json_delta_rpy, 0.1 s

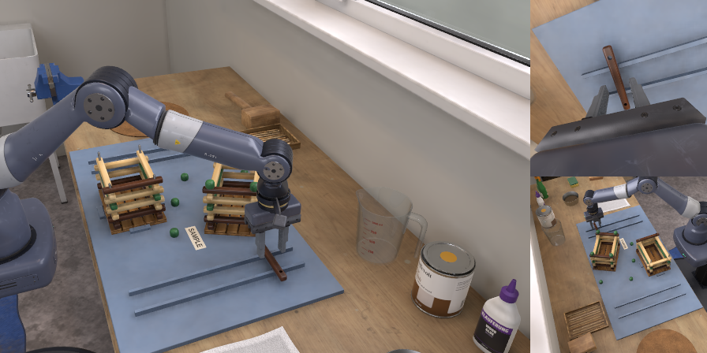R 618 -289 65, 0 0 -100, -100 -1 0, 40. Base. Camera 237 -1071 794, 36 77 -53, 91 -41 2

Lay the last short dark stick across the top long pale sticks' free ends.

{"arm": {"position": {"x": 0.1, "y": -0.1, "z": -7.7}, "rotation": {"roll": -0.1, "pitch": -0.4, "yaw": 0.0}, "grip": 0.24}}
